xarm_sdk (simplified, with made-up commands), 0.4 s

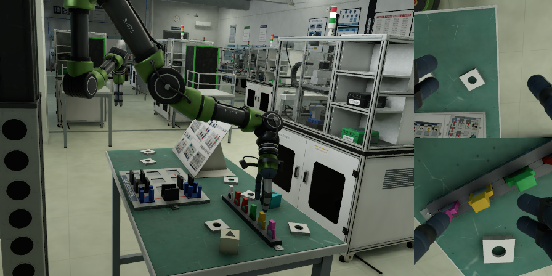R 576 -369 94, 0 0 -100, 37 93 0, 63, tips 0 -40 145, 12 40 147, -12 40 146. L 267 550 258, 0 0 -100, 17 99 0, 84, tips 0 52 146, 12 -50 147, -12 -50 147. Base. Camera 16 -1213 530, 38 89 -24, 93 -37 7
right.set_servo_cartesian([575.7, -368.7, 94.5, 179.9, -0.3, 158.0])
right.set_gripper_position(425)
right.move_thumb(0.0, -40.4, 145.1)
right.move_index(11.5, 39.8, 146.6)
right.move_middle(-11.5, 39.7, 146.5)
left.set_servo_cartesian([267.2, 550.2, 258.3, 179.9, 0.0, 170.1])
left.set_gripper_position(569)
left.move_thumb(0.0, 51.7, 145.5)
left.move_index(11.5, -49.9, 146.8)
left.move_middle(-11.5, -49.8, 147.0)
base.move(0.0, 0.0, 0.0)

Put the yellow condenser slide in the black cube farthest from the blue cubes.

right.set_servo_cartesian([582.0, -377.2, 82.7, 180.2, -0.1, 157.3])
right.set_gripper_position(429)
right.move_index(11.5, 40.2, 146.6)
right.move_middle(-11.5, 40.1, 146.5)
left.set_servo_cartesian([267.0, 550.3, 258.3, 179.9, 0.0, 170.1])
left.set_gripper_position(572)
left.move_thumb(0.0, 51.8, 145.5)
left.move_index(11.5, -49.9, 146.7)
left.move_middle(-11.5, -50.1, 147.0)
base.move(-0.2, -0.1, 0.0)
